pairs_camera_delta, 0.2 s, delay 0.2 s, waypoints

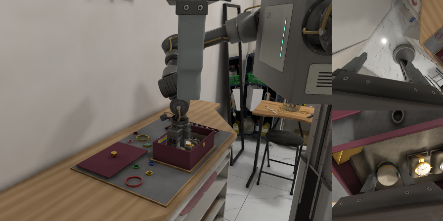R 50 173 1096, -1 95 32, 51 -27 82, 57. L 23 -41 306, -2 95 32, 4 -32 95, 110. Base. Camera 552, 2 -95 -32

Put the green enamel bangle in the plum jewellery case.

R: position x=+0 y=+4 z=+1 rotation rx=-0.1 ry=+0.4 rz=+0.6 grip=-10 | L: position x=+0 y=+0 z=+0 | base forward=+0 left=+0 turn_left=+0.0
